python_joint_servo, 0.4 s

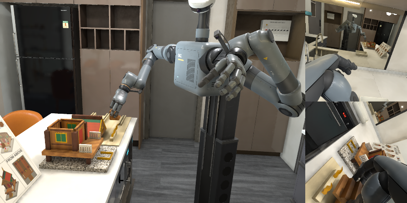R joints -4 92 -38 139 23 -25 10, 433 -233 1058, 38 -18 -91, 44 90 0, 42, tips 16 16 124, 26 74 125, 6 74 124, -13 42 57. L joints -43 40 81 144 -121 78 -96, 330 492 1362, 75 -3 -66, -15 -98 -13, 96, tips 17 13 122, 29 -106 123, 6 -107 125, -18 -107 121. Torso joints 846. Base. Camera 733 1045 1493, -37 -89 -27, -93 37 3
right.servo_j([-0.061, 1.598, -0.656, 2.426, 0.405, -0.443, 0.168])
right.gripper.move(0.042)
right.move_thumb(0.016, 0.016, 0.124)
right.move_index(0.026, 0.074, 0.125)
right.move_middle(0.006, 0.074, 0.124)
right.move_ring(-0.013, 0.042, 0.057)
left.servo_j([-0.752, 0.706, 1.412, 2.506, -2.111, 1.357, -1.683])
left.gripper.move(0.096)
left.move_thumb(0.017, 0.013, 0.122)
left.move_index(0.029, -0.106, 0.123)
left.move_middle(0.006, -0.107, 0.125)
left.move_ring(-0.018, -0.107, 0.121)
torso.move(0.846)
base.move(0.000, 0.000, 0.000)

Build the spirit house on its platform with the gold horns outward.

right.servo_j([0.290, 1.224, -0.862, 2.380, 0.452, -0.813, 0.090])
right.gripper.move(0.027)
right.move_thumb(0.021, 0.053, 0.112)
right.move_index(0.024, 0.055, 0.120)
right.move_middle(0.006, 0.056, 0.118)
right.move_ring(-0.013, 0.041, 0.058)
left.servo_j([-0.752, 0.705, 1.411, 2.505, -2.111, 1.356, -1.684])
